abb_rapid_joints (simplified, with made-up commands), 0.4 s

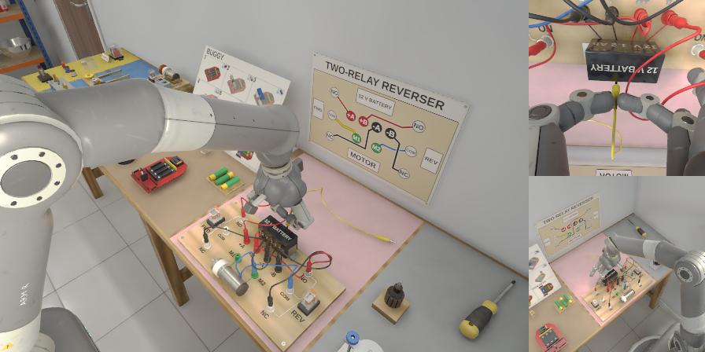R joints 24 20 25 103 -27 57 -97, 625 -33 943, 17 -1 -98, 5 100 0, 2, tips 0 -15 159, 30 94 176, 0 11 161, -30 95 176. Torso joints 650. Base. Camera 212 -388 1553, 52 54 -66, 70 -72 -3
MoveAbsJ [24.3,20.4,25.2,102.9,-26.9,57.2,-96.6], v10, fine, tool0;
g_MoveTo 1.9;
Set_thumb [0.0,-14.7,158.5];
Set_index [30.3,94.1,175.8];
Set_middle [0.0,10.5,160.7];
Set_ring [-30.3,94.9,176.0];
Set_torso [649.9];
Set_base [0.0,0.0,0.0];

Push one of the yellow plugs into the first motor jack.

MoveAbsJ [24.3,20.3,25.2,102.5,-26.9,57.8,-96.9], v10, fine, tool0;
g_MoveTo 0.0;
Set_thumb [0.0,-4.7,152.5];
Set_index [30.3,97.1,174.8];
Set_middle [0.0,-5.0,151.2];
Set_ring [-30.3,96.9,175.0];
